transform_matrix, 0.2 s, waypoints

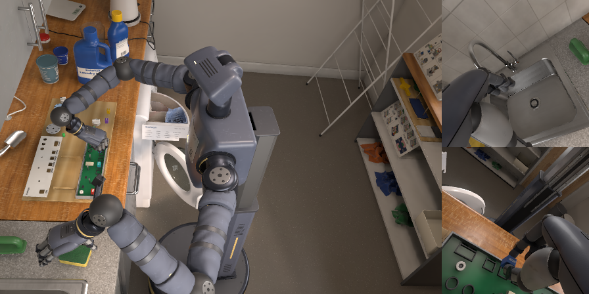R 448 -213 81, -7 -1 -100, -99 14 7, 3, tips 15 33 124, 16 59 126, 6 43 72, -10 40 64, -21 39 57. L 489 388 403, 0 0 -100, -100 0 0, 96, tips 15 12 123, 21 -106 124, 4 -106 125, -13 -107 122, -28 -104 102. Base. Camera 323 920 1431, -21 -62 -76, -98 17 13
right matrix: -0.140 -0.987 -0.074 0.448 -0.990 0.141 -0.006 -0.213 0.016 0.073 -0.997 0.081; gripper: 0.003; thumb: 0.015 0.033 0.124; index: 0.016 0.059 0.126; middle: 0.006 0.043 0.072; ring: -0.010 0.040 0.064; little: -0.021 0.039 0.057
left matrix: 0.001 -1.000 -0.001 0.489 -1.000 -0.001 0.000 0.388 0.000 0.001 -1.000 0.403; gripper: 0.096; thumb: 0.015 0.012 0.123; index: 0.021 -0.106 0.124; middle: 0.004 -0.106 0.125; ring: -0.013 -0.107 0.122; little: -0.028 -0.104 0.102
base: 0.000 0.000 0.000

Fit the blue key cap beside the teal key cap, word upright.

right matrix: -0.148 -0.984 -0.098 0.453 -0.989 0.149 0.002 -0.163 0.013 0.097 -0.995 0.079; gripper: 0.000; thumb: 0.015 0.035 0.124; index: 0.017 0.056 0.125; little: -0.021 0.039 0.059
left matrix: 0.001 -1.000 -0.001 0.489 -1.000 -0.001 -0.001 0.388 0.001 0.001 -1.000 0.402
